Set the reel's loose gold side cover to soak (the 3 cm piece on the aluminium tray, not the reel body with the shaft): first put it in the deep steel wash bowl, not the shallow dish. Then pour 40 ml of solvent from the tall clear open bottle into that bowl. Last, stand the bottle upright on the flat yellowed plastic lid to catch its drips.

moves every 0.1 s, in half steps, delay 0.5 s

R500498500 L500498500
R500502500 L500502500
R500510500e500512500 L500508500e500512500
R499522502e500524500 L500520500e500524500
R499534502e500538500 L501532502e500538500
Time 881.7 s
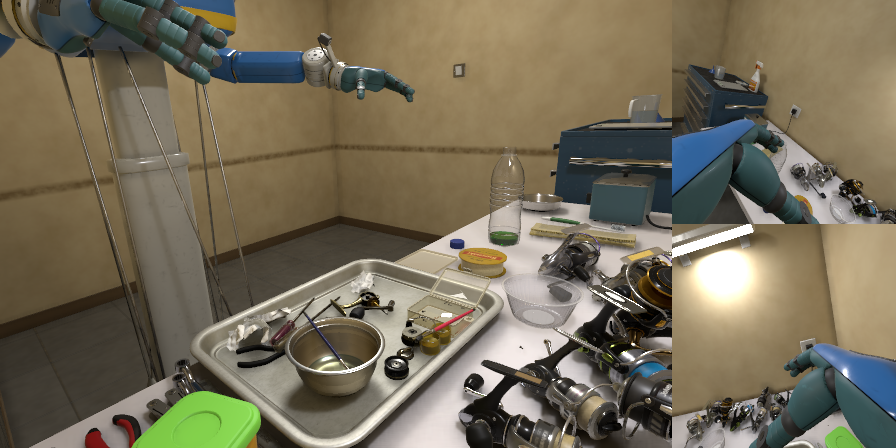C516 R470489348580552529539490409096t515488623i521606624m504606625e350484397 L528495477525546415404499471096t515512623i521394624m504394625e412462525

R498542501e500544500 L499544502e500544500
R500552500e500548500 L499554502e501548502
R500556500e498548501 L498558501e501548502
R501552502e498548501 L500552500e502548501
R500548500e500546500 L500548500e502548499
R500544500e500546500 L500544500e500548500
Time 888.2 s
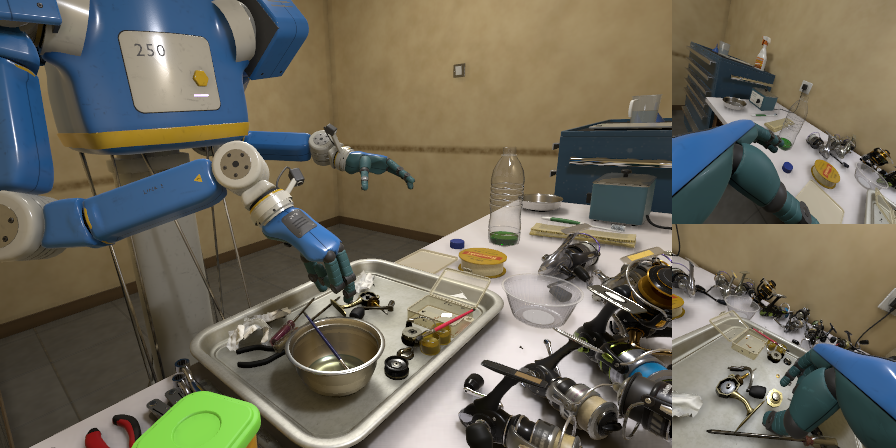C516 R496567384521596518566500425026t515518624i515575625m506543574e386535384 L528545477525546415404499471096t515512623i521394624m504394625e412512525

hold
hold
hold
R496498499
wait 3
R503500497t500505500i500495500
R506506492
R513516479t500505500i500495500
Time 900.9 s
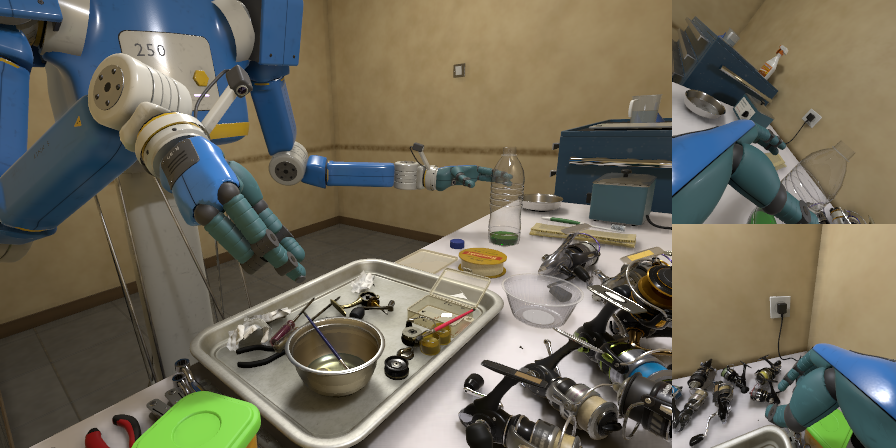C516 R488532329564577506510499400013t516527624i515567626m507543574e382531373 L588547473535508407406500465089t515506624i521403626m504401625e468534513

hold
Lt500501500
hold
hold
Lt500495500i500506500m500505500
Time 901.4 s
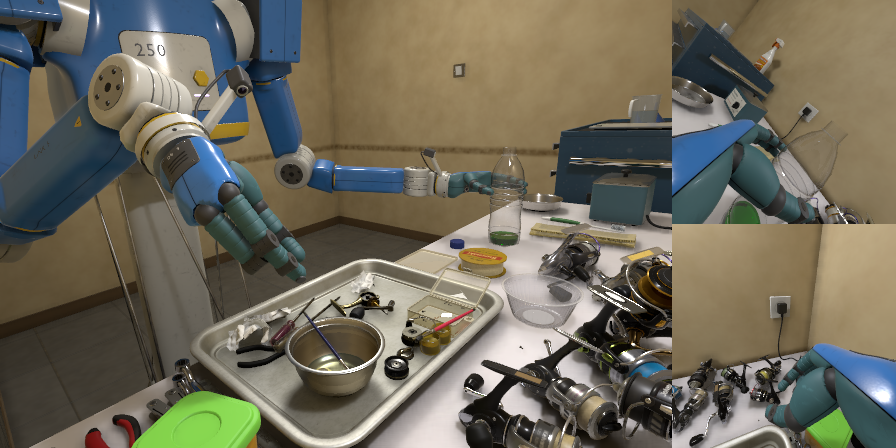C516 R489532329564577506510499400013t516527624i515567626m507543574e382531373 L592549464535508407407500465082t515501625i521405625m504403625e471535509

hold
Lt500495500i500506500m500505500
Lt500495500i500506500m500505500
Lt500495500i500506500m500505500
Lt500495500i500506500m500505500
Lt500495500i500506500m500505500
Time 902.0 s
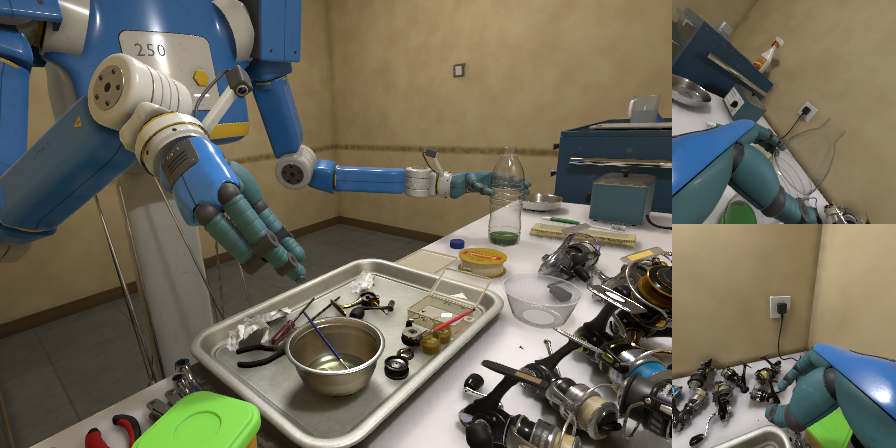C516 R489532329564577506510499400013t516527624i515567626m507543574e382531373 L592549462535508407407500464078t515500624i521407625m504406625e472535508

Lt500495500i500506500m500505500
Lt500501500i500501500m500505500
Lt500501500m500505500
Lt500498500i500501500m499500500
Lt500490500i500505500m500501500
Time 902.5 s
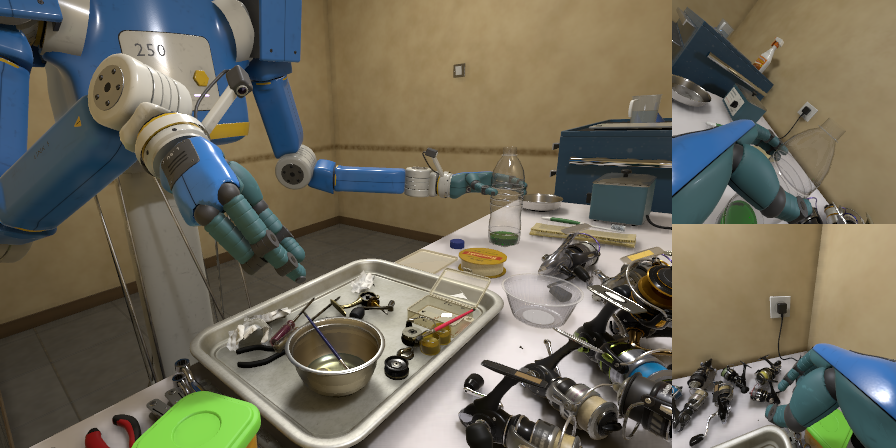C516 R489532329564577506510499400013t516527624i515567626m507543574e382531373 L592549463535508407407500464064t515494624i521416625m504414625e472535508

Lt500484500i500509500m500502500
Lt501482499i500511499m500505499
L498496501t501484499e502498508
L498492501t501484499i500512499m500507499
L498482501
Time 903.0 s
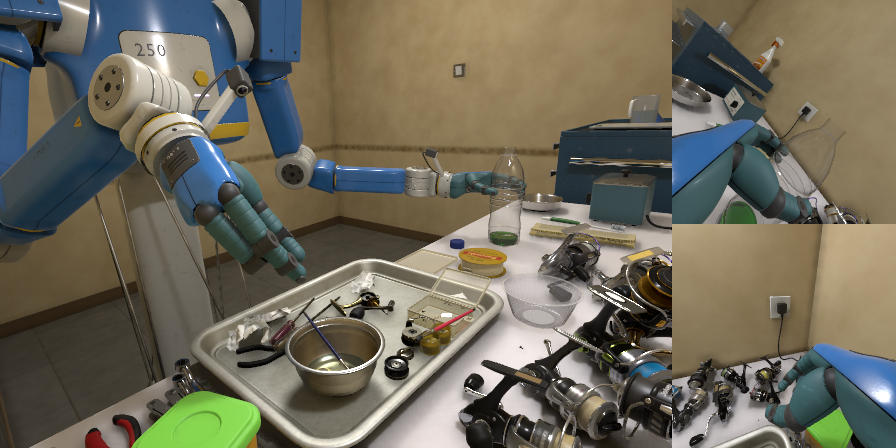C516 R489532329564577506510499400013t516527624i515567626m507543574e382531373 L592549463535508407407500464063t515494624i521417625m504417625e471535508

L498466499
L498444501
L497424503
L496416501
L496422499e542422617
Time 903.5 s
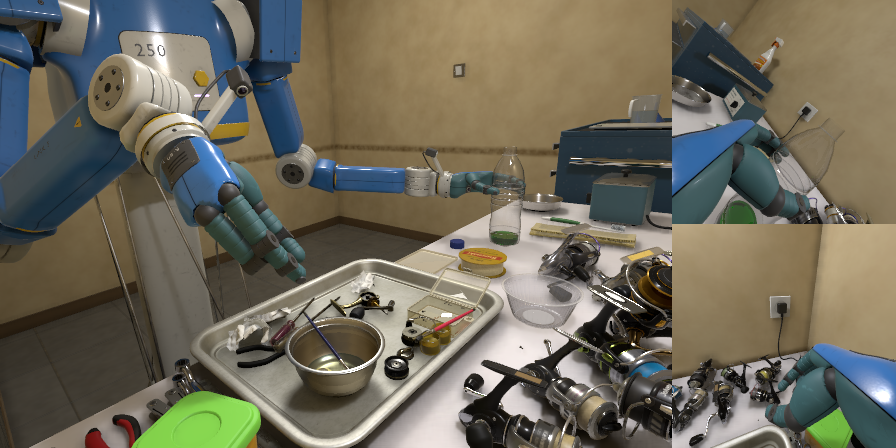C516 R489532329564577506510499400013t516527624i515567626m507543574e382531373 L592549463535508407407500464057t515490625i521419625m504418625e472535509

L496430495e567386632
L494436495499502498500e575370617
L485440486503502497500e567382584
L476438468506504492500e554406553
R496498499 L457454442511506488500e544436526
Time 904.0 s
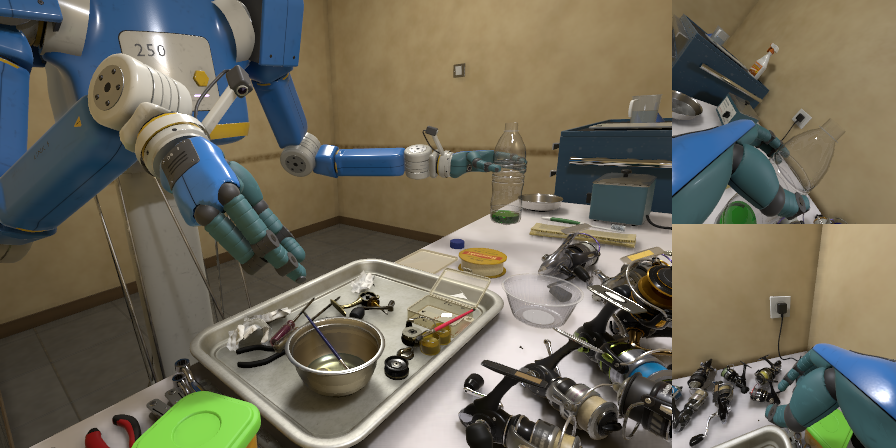C516 R489532329564577506510499400013t516527624i515567626m507543574e382531373 L592535463536509407407500464055t515490625i521420625m504419625e474529523

L445470423516510483500
L435486409517512480500
L433494403518514478500
L430498400518514478500
L429498396518514476500
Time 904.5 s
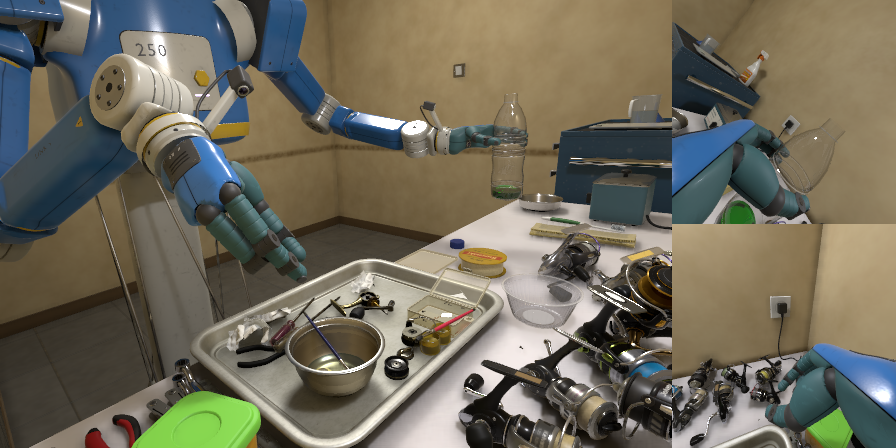C516 R489532330564577506510499400013t516527624i515567626m507543574e382531373 L588520457534510406406505467055t515490625i521420625m504419625e491500548

L429498398518514478500
L430500400518512478500
L430500400520512477500
L427502399520514477500
L430508402520516475500
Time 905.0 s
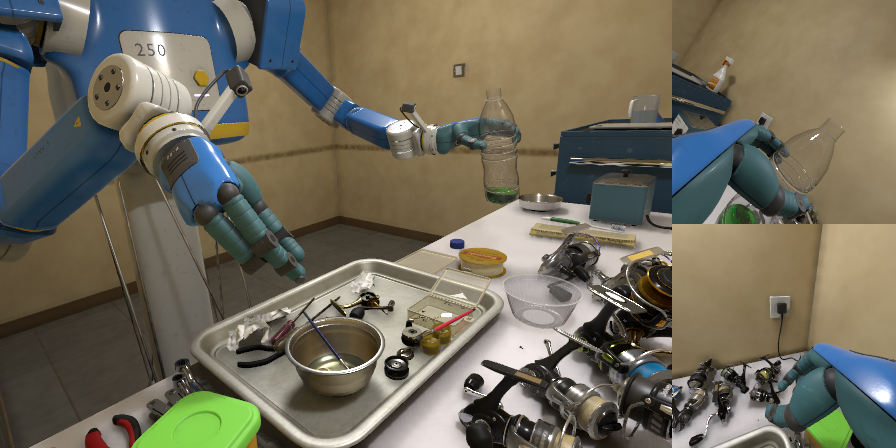C516 R488532329564577506510499400013t516527624i515567626m507543574e381531373 L574519436527518406406524477055t515490625i521420625m504419625e497499545

L432518406522516475500
L434528407523516472500
L435534409525516472500
L435538409525518472500
L437540410525516472500
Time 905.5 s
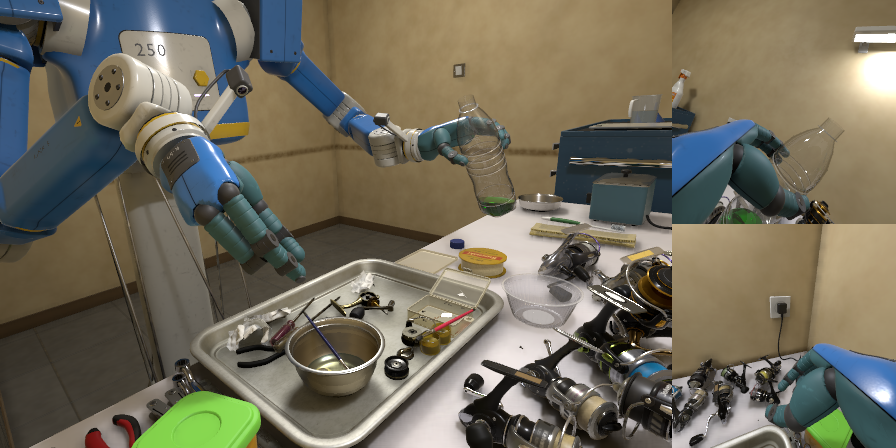C516 R488532329564577506510499400013t516527624i515567626m507543574e382531373 L556521410522530407411546494055t515490625i521420625m504419625e507506532

L438540412525516472500
L435542411526518469500
L435540411526518469500
L438540414525516472500
L445540423524514470500
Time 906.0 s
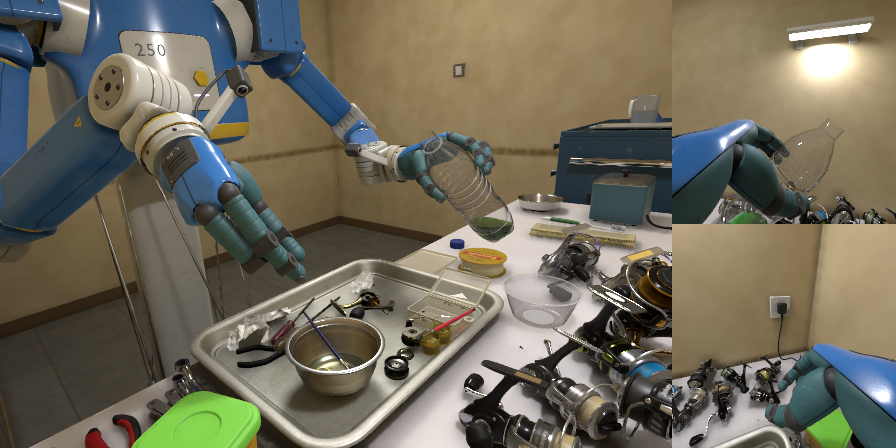C516 R488532329564577506510499400013t516527624i515567626m507543574e382531373 L542529390518542411423563514055t515490625i521420625m504419625e510513519

L454540437524512468500
L466536458521508466500
L478534477519504465500
L489530493515502468500
L495524497514502471500
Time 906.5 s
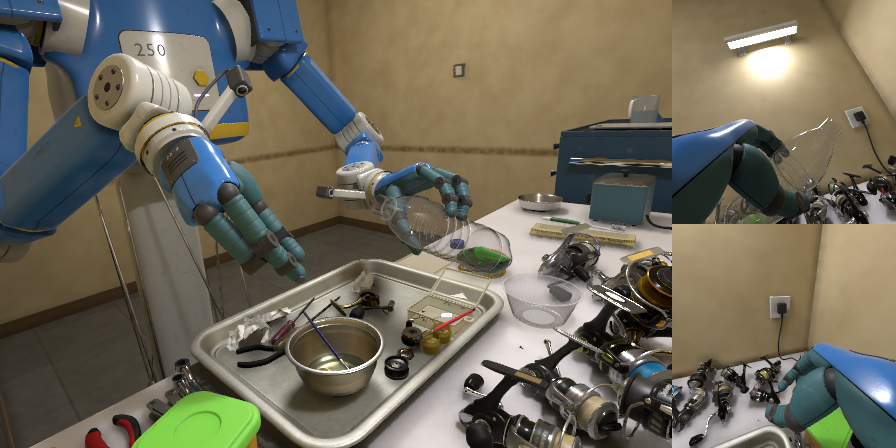C516 R488532329564577506510499400013t516527624i515567626m507543574e382531373 L527542367520556419446575539055t515490625i521420625m504419625e513519497

L498518501510500478500
L499512502506500486500
L499504502504500493500t500482498i499511499m500506499
hold
L498496501
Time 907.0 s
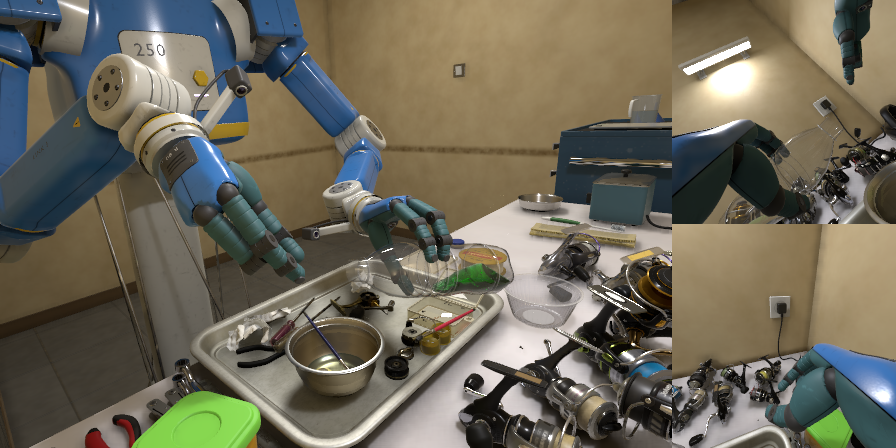C516 R488532329564577506510499400013t516527624i515567626m507543574e381531373 L523550361531560426467579551055t516490625i521420625m504420625e513520489

hold
hold
hold
hold
hold
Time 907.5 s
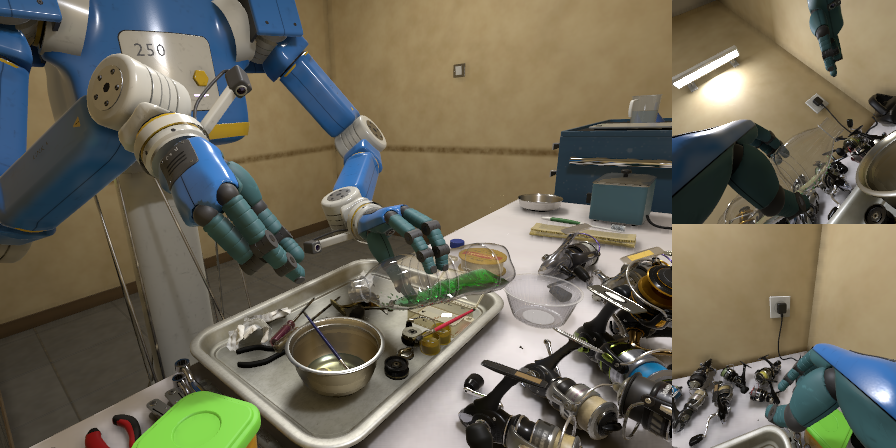C516 R488532329564577506510499400013t516527624i515567626m507543574e381531373 L523553361537560429475580555055t515490625i521420625m504420625e513520488

hold
hold
hold
hold
hold
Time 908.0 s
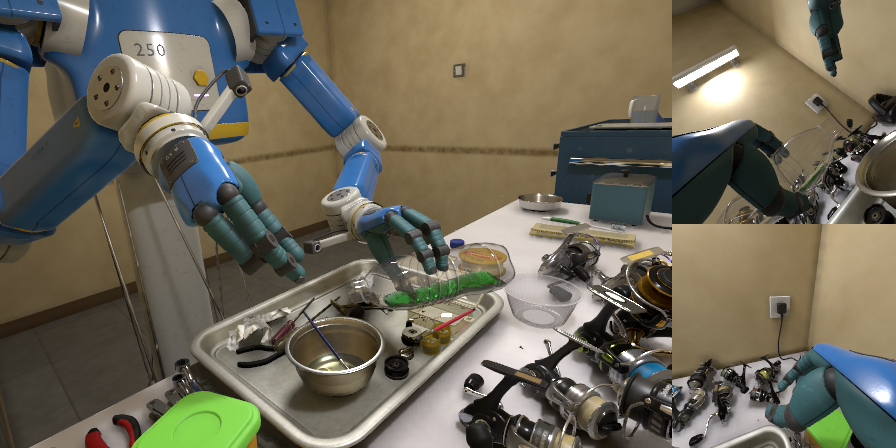C516 R488532329564577506510499400013t516527624i515567626m507543574e381531373 L523553361537560429475580555055t515489625i521420625m504420625e513520488

hold
hold
hold
hold
hold
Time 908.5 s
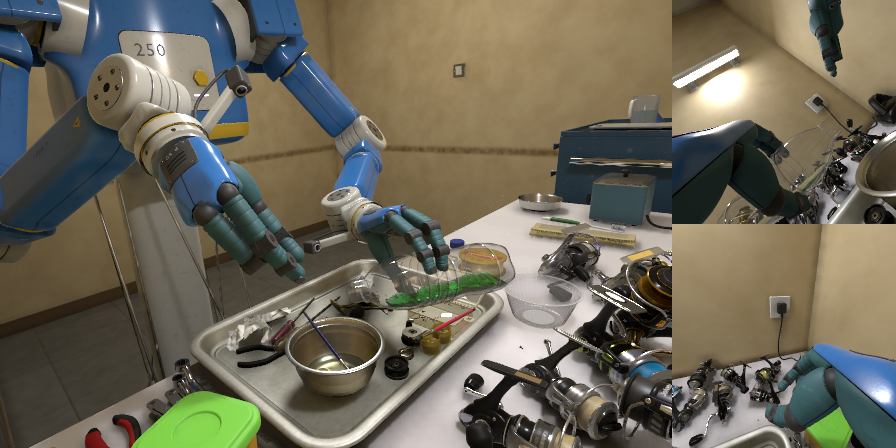C516 R488532329564577506510499400013t516527624i515567626m507543574e381531373 L523553361537560429475580555055t515489625i521420625m504420625e513520488

hold
hold
hold
hold
hold
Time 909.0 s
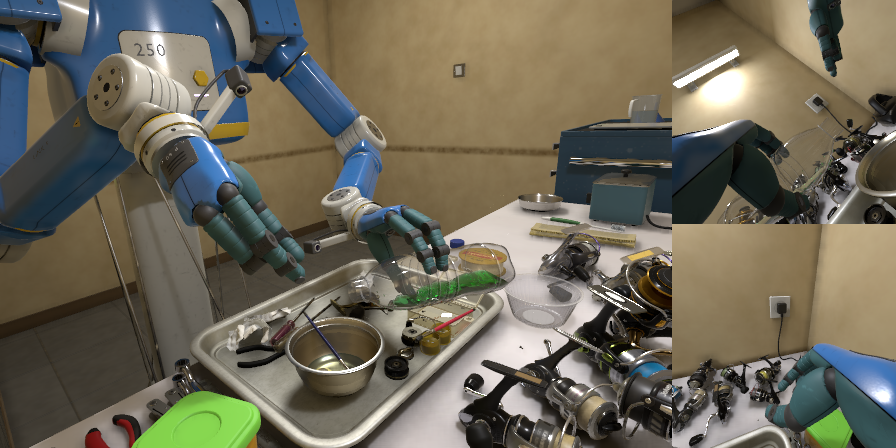C516 R488532329564577506510499400013t516527624i515567626m507543574e381531373 L523553361537560429475580555055t515489625i521420625m504420625e513520488

hold
hold
hold
hold
hold
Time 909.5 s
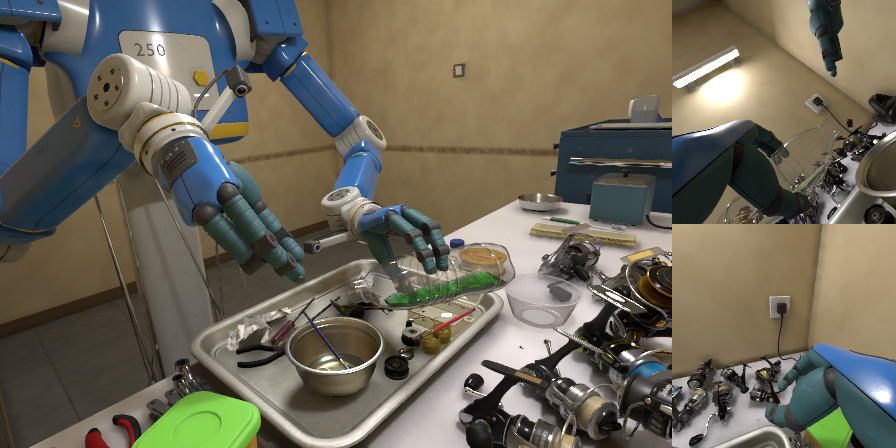C516 R488532329564577506510499400013t516527624i515567626m507543574e381531373 L523553361537560429475580555055t515489625i521420625m504420625e513520488

hold
hold
hold
hold
hold
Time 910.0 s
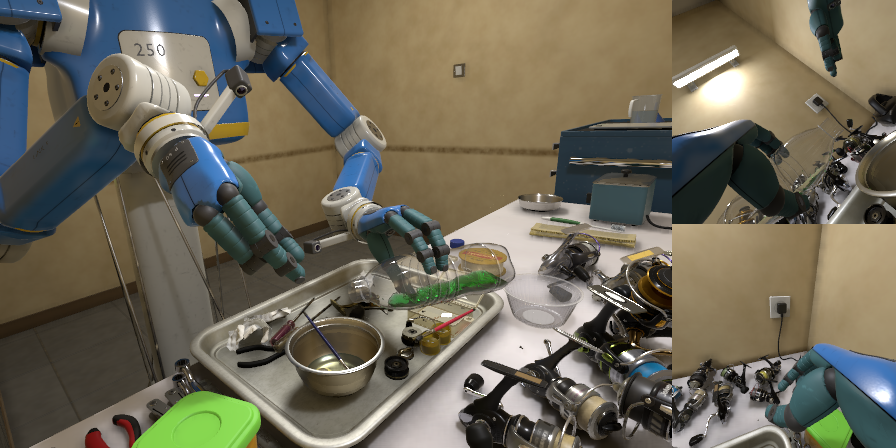C516 R488532329564577506510499400013t516527624i515567626m507543574e381531373 L523553361537560429475580555055t515489625i521420625m504420625e513520488

hold
hold
hold
hold
hold
